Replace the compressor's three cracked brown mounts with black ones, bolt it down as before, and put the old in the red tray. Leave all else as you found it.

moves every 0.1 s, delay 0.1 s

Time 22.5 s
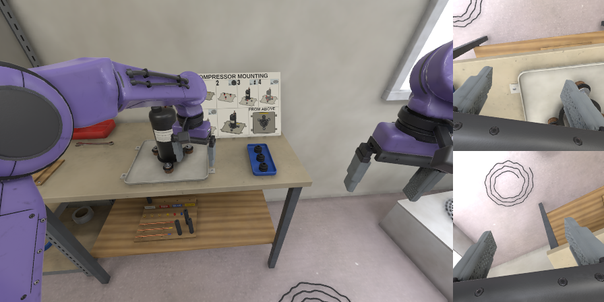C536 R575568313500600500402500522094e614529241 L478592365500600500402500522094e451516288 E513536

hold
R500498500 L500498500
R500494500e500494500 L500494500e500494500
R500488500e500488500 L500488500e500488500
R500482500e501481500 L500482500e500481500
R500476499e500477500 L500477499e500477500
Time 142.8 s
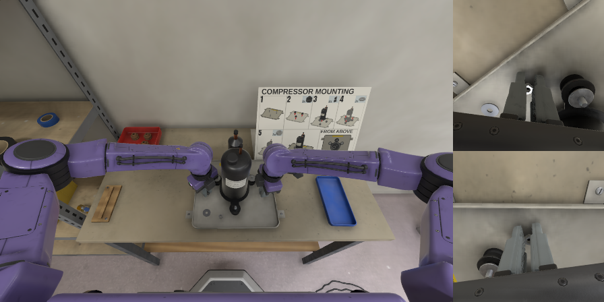C551 R537664331496600499520500402013e608578296 L483664332502600497573500568012e410577304 E500552

hold
R500491500 L500489500
R500482501 L500478502500499500500
R500475505500497501500 L500472511500494499500
R499476511500494501500 L502476520499489498500e501491501
R496481520499489502500 L510484526498484497500e509499504
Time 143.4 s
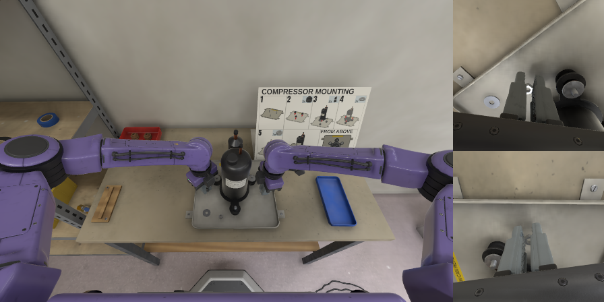C551 R537658332496600499522500403013e609574296 L483657334503600497570500571012e409573304 E500552

R491489526498485503500 L518490527497482497500
R485494526499483503500 L521495521497483497500
R480496521499483503500e482507512 L519496515498487497500
R481496514500487503500 L512497507500492498500
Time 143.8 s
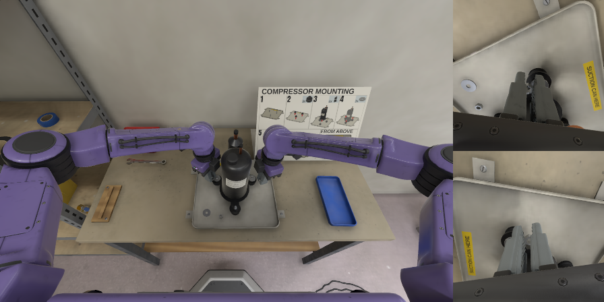C552 R533654341493600496540499408013e603574299 L489653343508600495553501585012e416573307 E500552

R484497509500490503500
R490498505
hold
hold
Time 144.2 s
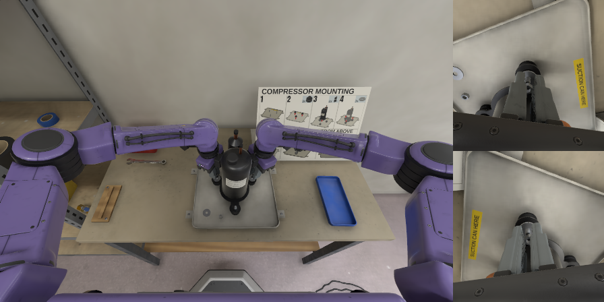C551 R528653344491599495550500414013e600576301 L491653344509599495549500587012e417573307 E500552

hold
hold
R500502500 L500502500
R501504500 L500504500
R501505500 L500506500
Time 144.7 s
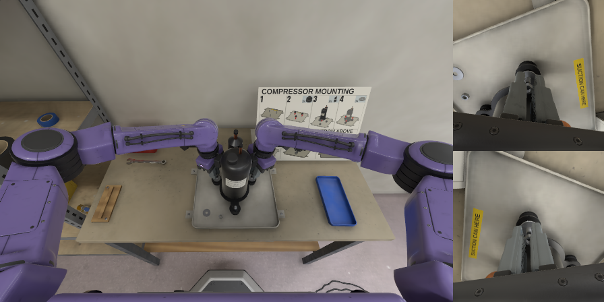C551 R528653344490599495550500414013e600576301 L491653344509599495549500587012e417573307 E500552

R501505501 L500505500
R501505501500500499500 L499505500
R501505500 L499505500
hold
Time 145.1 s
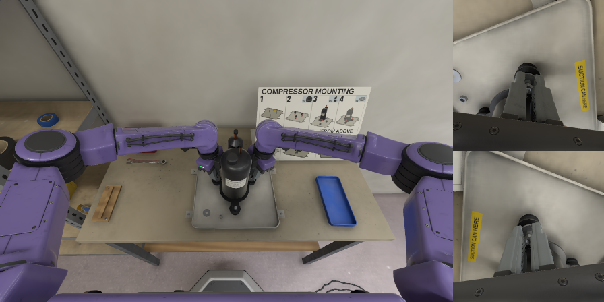C551 R529655345491599495550500414013e600577302 L491655344509599495549500587012e417574307 E500552

hold
R500500500
hold
hold
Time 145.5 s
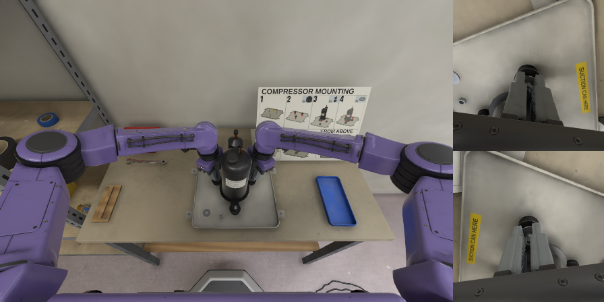C551 R529656345491599495550500414013e600577302 L491656344509599495549500587012e417574307 E500552

R500500500500500500514 L500500500499501500514
hold
hold
hold
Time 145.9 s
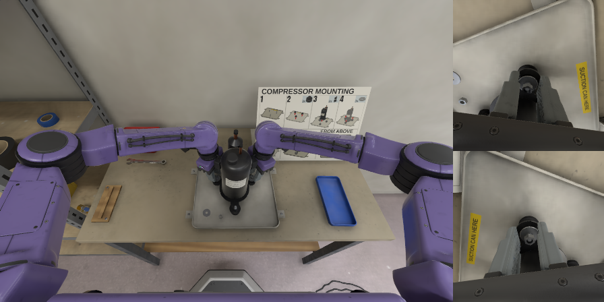C551 R529656345491599495550500414027e600577302 L491656344509599494550500587026e417575307 E500552

R500495500500501500500 L500495500500498500500
R501487501499504501500 L499487500500495500500
R502484502497514501474 L496484500497485499474
R504487504494530502500e505494497 L493487500494470498500e491493496
R505494506491543502500e505496497 L492494500491457497500e488494495
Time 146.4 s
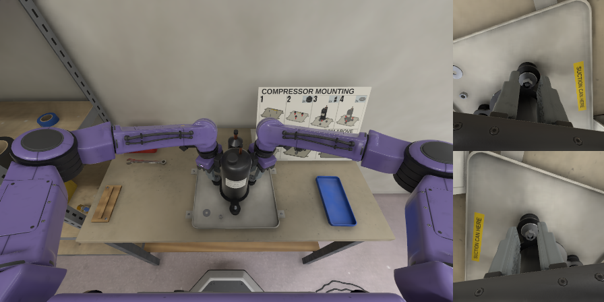C551 R529652345490599494540498409000e601574301 L490652345511599494539502592000e415571307 E500552

R505499507490549502500e504497498 L492499500490452498500e488495495
R504502506489549501500e502496499 L493502499489451499500e491493496
R502504505489549500500e501496499 L495504498489451500500e494493497
R501506504489549499500e499496501 L497506497489451501500e496494498
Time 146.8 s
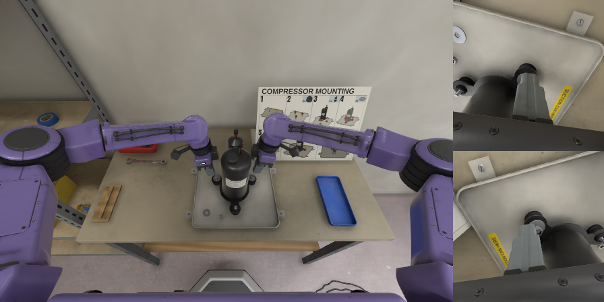C551 R531651347482598490481486403000e602573301 L487651344518598490480514597000e412569305 E500552

R499507503489549498500e497496502 L498507496488451502500e497494498
R498509503489548498500e496496502 L499508496488451502500e499493499
R497510502489547497500e495496503 L500509495489452503500e503493501
R494508500491538497500e494496503 L503508495492463503500e503495501
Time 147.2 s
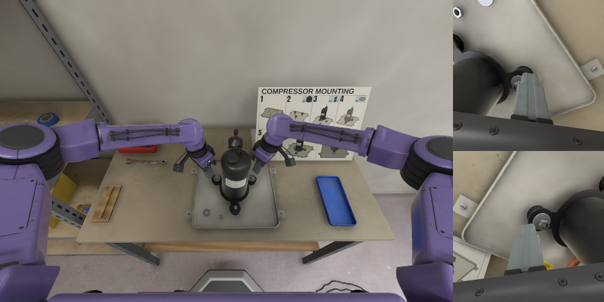C551 R531654349478597489428476435000e600571301 L487654343523597489427525563000e412566305 E500552

R492504497495522498500 L507505494495479502500e506495502
R495501489 L510501502e510499504
R504500479 L513500516e517505507
R509501476 L512501522
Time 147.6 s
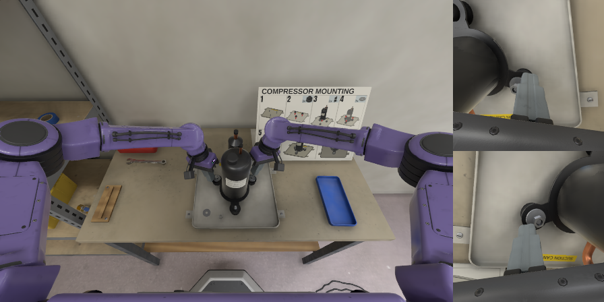C551 R529656347477597489412475459000e601570301 L489656342523597489412525540000e415566306 E500552

R510501482 L507500518
R505500500 L497500501
R496499517 L488499485
R488499522 L489499478
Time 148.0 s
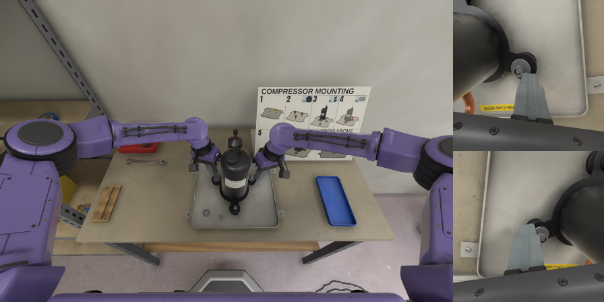C551 R532656344477597489413474459000e602570300 L489656347523597489412526540000e415567307 E500552

R486499512 L497499483
R493500496 L507500498
R505500480e513499493 L514501514e515507506
R510501476 L514501521e515511506
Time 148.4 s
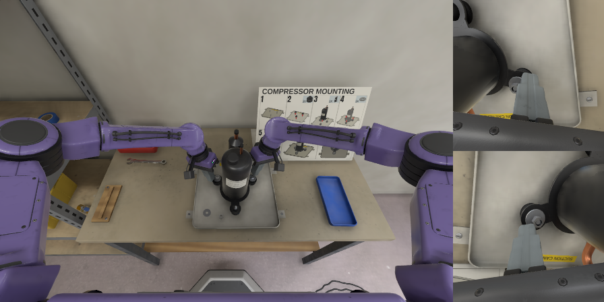C551 R529656348477597489412475459000e601570301 L489656343523597489412526540000e415566306 E500552

R511501481 L506501517
R505500499 L496500501
R496499517 L489500485
R488499522 L490500478
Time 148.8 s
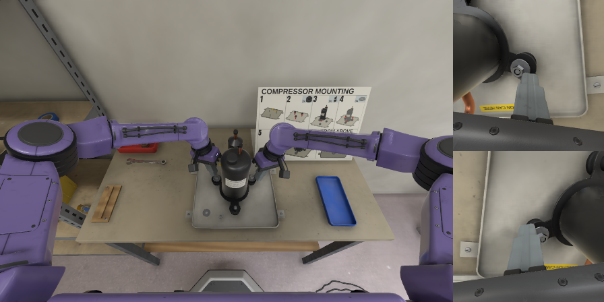C551 R532656344477597489413474458000e602570300 L489656347523597489412526541000e415567307 E500552

R486499513 L498499483
R493500496 L507500498
R504501480 L514500515
R510501474 L513501522
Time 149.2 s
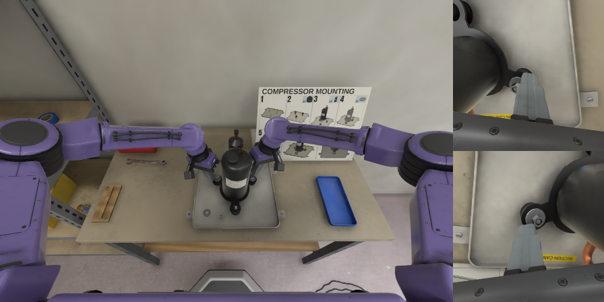C551 R529656348478597489412475458000e601569301 L489656342523597489412526541000e415566306 E500552

R511501482e516500490 L506501517
R505501498e505506497 L496500501
R496500517 L489499484e482497493
R489499521 L490499478e480496492
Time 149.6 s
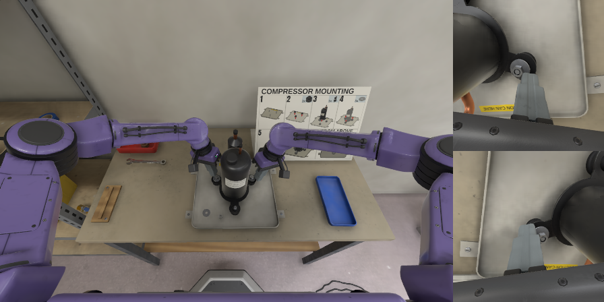C551 R532656344477597489413474458000e602570300 L489656347523597489412526541000e415567307 E500552

R486499513 L498500483e490498496
R493500495 L507500498
R504501480 L514501515
R510501476 L513501521
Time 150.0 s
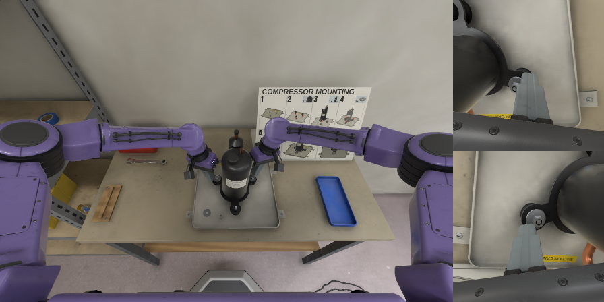C551 R529656347477597489413475458000e601570301 L489656343523597489412526541000e415567306 E500552

R511501481 L506501517
R505501499 L496500501
R496500517 L489500485
R489499522 L490499478
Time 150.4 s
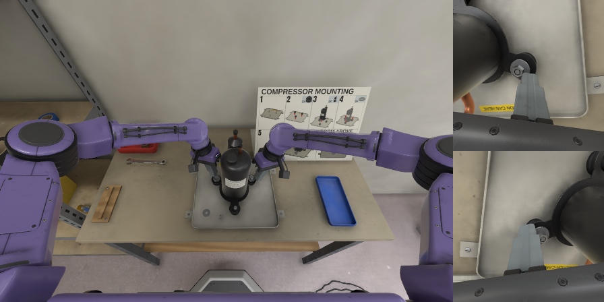C551 R532656344477597489413474458000e602570301 L489657347523597489412526541000e415567307 E500552

R486499513 L498499483
R493500496e500503500 L507500498
R504501480 L514501515
R510501475 L513501522
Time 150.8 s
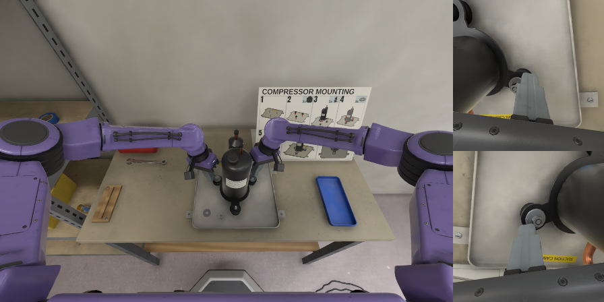C551 R530656348477597489412475458000e601570301 L489656342523597489412526541000e416566306 E500552

R511501481 L506501517e509510504
R505501499 L496500501
R496500517 L489499484
R488499522 L490499478
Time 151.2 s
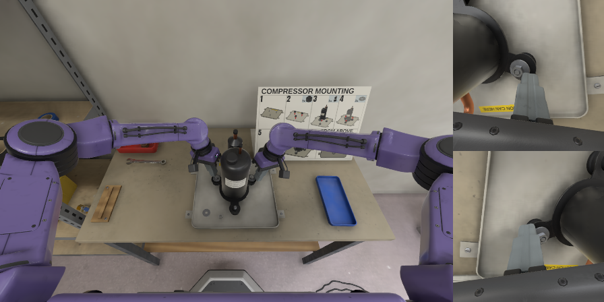C551 R532656344477597489413474458000e602570300 L489656347523597489412526541000e415567307 E500552

R486499512 L498500483
R493500495 L507501498
R504500480 L514501515
R509501475e520499488 L514501521
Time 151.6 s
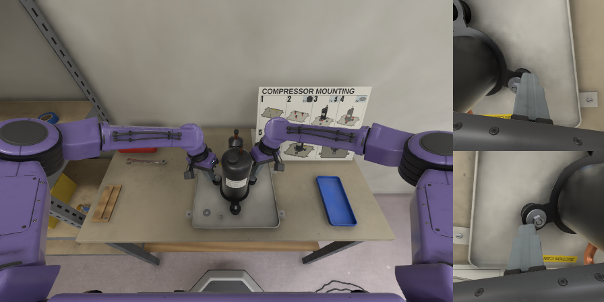C551 R529656347478597489413475458000e600569301 L489656343523597489412526541000e415566306 E500552

R510501482 L506501517e509510504
R505500499 L499500508
R496499517
R490498523
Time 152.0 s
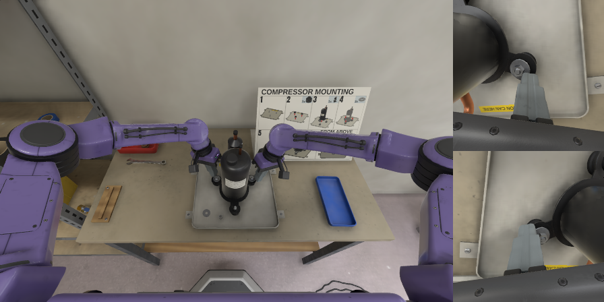C551 R532657344477597489413474458000e602571301 L490657348523597489412526541000e417569308 E500552

R492500515 L499501501
R498501505
hold
hold
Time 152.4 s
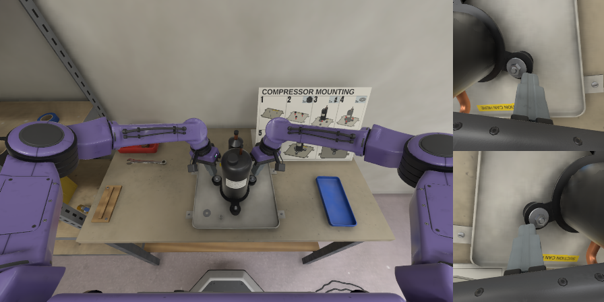C551 R530657349477597488413474458000e599571302 L490657348524597489412526541000e417569307 E500552

hold
R496500498 L494500488
R494500495 L490499477
R499500484 L494499477
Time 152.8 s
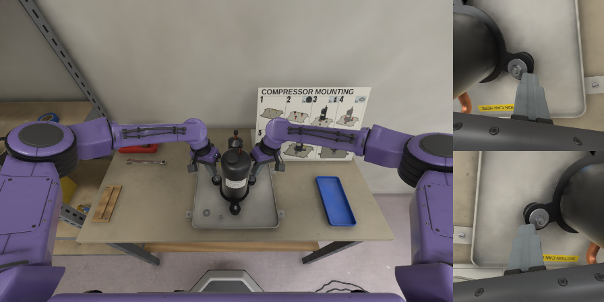C552 R529657348477597489413474458000e599571302 L489657346524597489412526541000e414567306 E500552

R507500476 L503499488
R510500477 L511501506500500500500
R508500490 L514500519
R500499510e497506502 L510500521
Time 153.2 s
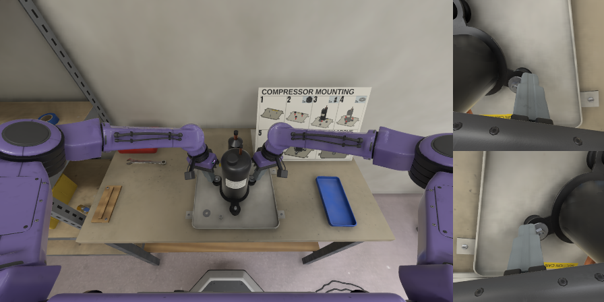C551 R532657342477597490413475458000e604569300 L489657344523597489412525541000e416567307 E500552

R492499523 L502500512
R488500519 L493499494e488501496
R489499505 L488499480
R498500486 L493498478
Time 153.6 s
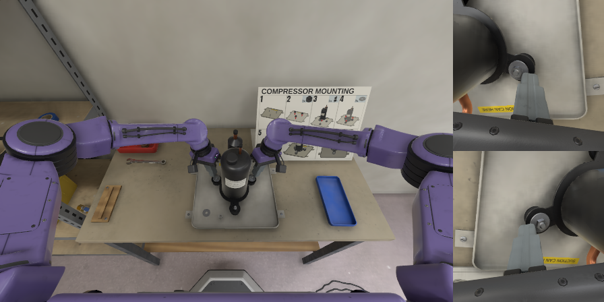C552 R529657348477597488413474458000e598571302 L489657345523597489412526541000e414567306 E500552

R507501475 L503499487
R511501478500500501500 L512500506
R509501490 L514501519
R500500509 L510501521
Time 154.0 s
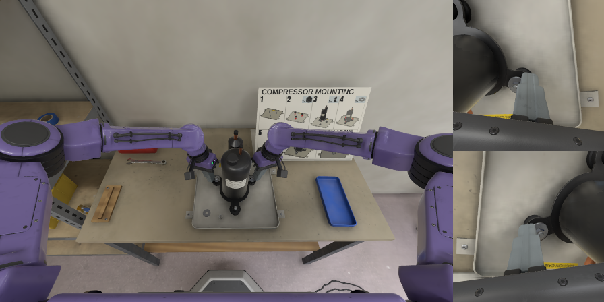C551 R532657343477597490413475458000e604569300 L489657344523597489412525541000e416567307 E500552

R493499523e486508509 L502501512
R488499519e483506510 L493500495
R489500505 L488500480
R498500486 L493498478
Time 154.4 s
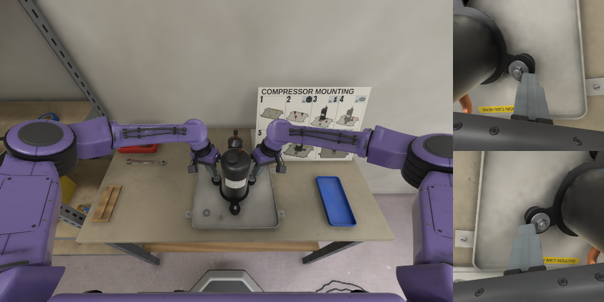C552 R529657348476597488413474458000e598571302 L489657346523597489412526541000e414567306 E500552

R507500475 L503499487
R511500477 L512500506e511506505
R509500490 L515501519e517511507
R500499508 L509501520
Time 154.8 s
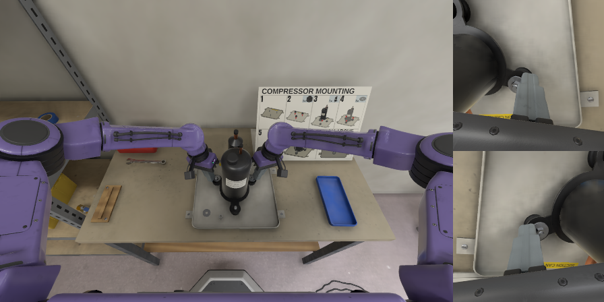C551 R532657343477597490413475458000e604569299 L489657344523597489412525540000e416567307 E500552

R493500522 L502501512
R489500519e484507510 L494500496
R490501505e493504504 L488500480
R497499486 L493498478
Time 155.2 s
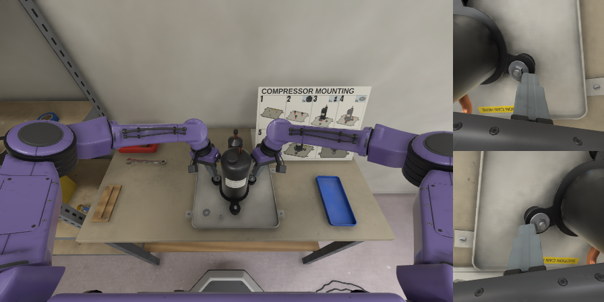C552 R529657348477597488413474458000e598571301 L489657345523597489412526540000e414567305 E500552

R507500475 L503498487
R511501476 L511500506
R510501488 L514500519
R501500508 L510501522
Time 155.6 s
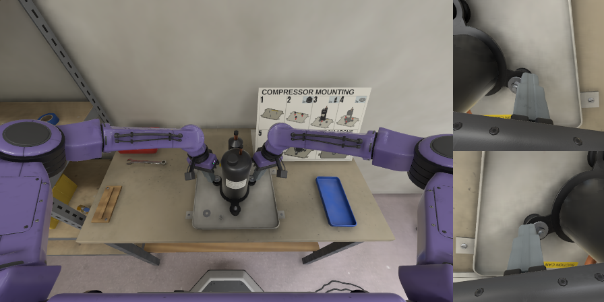C551 R532657343477597490413475459000e604570300 L489658343523597488412525541000e416567307 E500552

R493501522 L504502515e504509502
R489501519 L495501496
R490499505 L489499481
R497498486 L493497478
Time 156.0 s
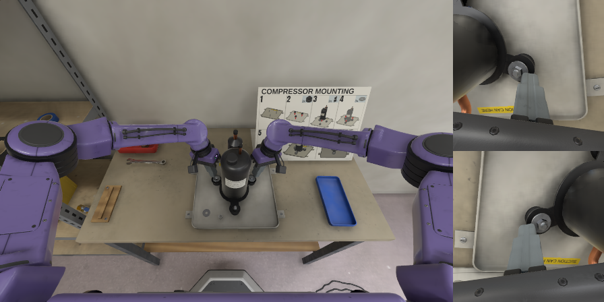C552 R529657347477597488413474458000e598570301 L489657345523597489412526540000e414567305 E500552

R506499475 L502498487
R511500477e518498489 L511500506
R510501488e510503494 L514501519
R501501508e497505502 L510501523
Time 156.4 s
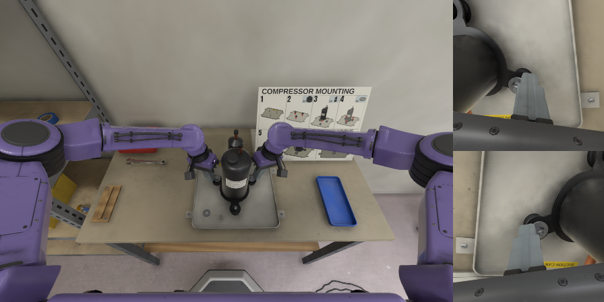C551 R532657343477597490413475458000e604570300 L489657343523597488412526541000e416567307 E500552

R494501523500497501500e486506509 L505500523502501498500
R496499523503482502500e488507508 L499498510504516498500
R500494510508466503500e497506503 L494493500509532497500
R501491498511454504500e504505498 L493489493512542496500
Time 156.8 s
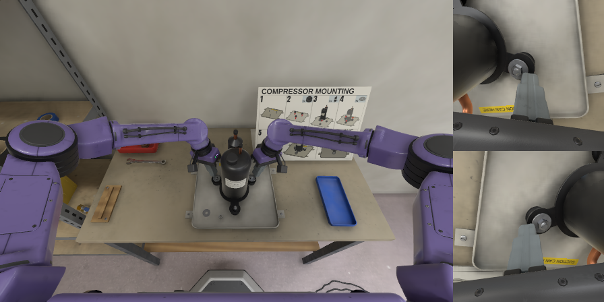C552 R530657348477596488419474447000e600572300 L489657348523597488418526551000e415569306 E500552

R502490495512451504500e506506497 L496490492513545495500e490504497
R501493497511450505500e505508497 L500494493514546496500e488507496
R501497498511450505538e504509497 L503497494515545496538e487507494
R499499496511450506500 L505499492516542496500e489508496
